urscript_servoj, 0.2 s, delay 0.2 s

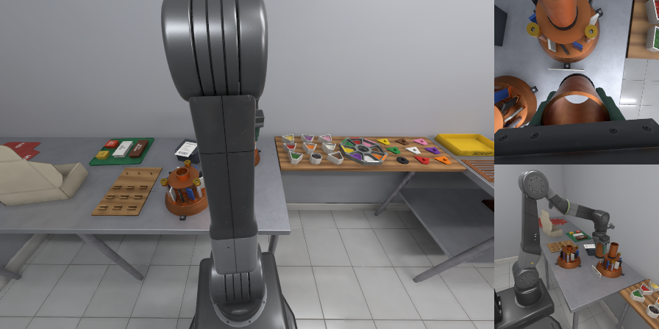R joints 1 19 88 0 63 -2, 522 -72 233, 18 0 -98, 2 -100 1, 59. Torso joints 418. Base. Head -6 42. Camera -86 -9 646, 74 -7 -67, -10 -99 0
servoj([0.0147, 0.3258, 1.5282, -0.0003, 1.1075, -0.0324])
rq_move(119)
set_torso([0.418])
set_base([0.000, 0.000, 0.0000])
set_head([-0.1012, 0.7376])

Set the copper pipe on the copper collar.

servoj([-0.2540, 0.2002, 1.6502, -0.0473, 1.1211, 0.2525])
rq_move(139)
